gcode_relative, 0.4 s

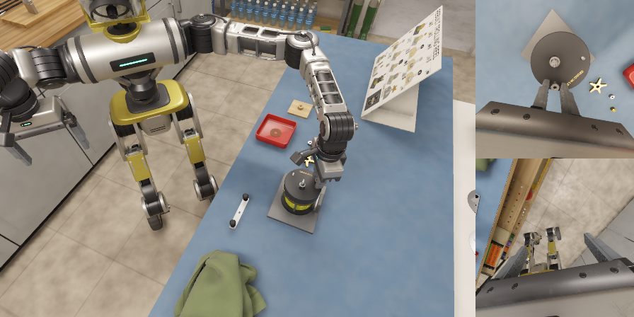R 344 -211 309, 0 0 -100, 0 -100 0, 110. L 532 377 121, 0 0 -100, -96 28 0, 22. Base. Camera 862 25 793, -57 21 -79, 36 93 -2

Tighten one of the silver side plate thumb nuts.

T2 G91 G1 X-0.7 Y0.5 Z0.2 A0.0 B0.1 C49.5 S22.1
